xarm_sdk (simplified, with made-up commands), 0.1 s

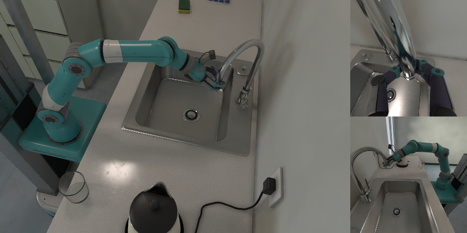R 655 131 1143, 83 18 -53, 21 -98 0, 12, tips 0 -14 121, 10 10 121, -10 16 123. Camera 607 -515 1791, -9 58 -81, 98 21 5
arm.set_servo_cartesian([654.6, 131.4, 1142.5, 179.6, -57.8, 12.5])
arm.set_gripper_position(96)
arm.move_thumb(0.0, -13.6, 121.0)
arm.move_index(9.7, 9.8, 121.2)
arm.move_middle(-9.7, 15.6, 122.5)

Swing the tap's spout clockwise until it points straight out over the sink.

arm.set_servo_cartesian([627.3, 159.6, 1143.4, 180.6, -57.8, 14.9])
arm.set_gripper_position(0)
arm.move_thumb(0.0, -3.1, 117.0)
arm.move_index(9.7, 6.6, 119.9)
arm.move_middle(-9.7, 4.5, 118.5)
